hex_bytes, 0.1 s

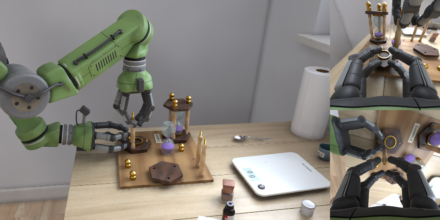R -72 380 776, 0 100 0, 91 0 41, 14, tips 18 -16 146, 18 14 146, -18 9 145, -18 -8 145. L -109 458 811, 95 16 26, 27 -1 -96, 13, tips 18 15 146, 18 -15 146, -18 -15 146, -18 15 147. Base. Camera 506, 1 41 91, 100 -4 0

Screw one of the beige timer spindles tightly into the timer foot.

800800800800800800D6A800800800800800800800812806800800800800800800800800800E39800800800800800800800800800800800800800800800
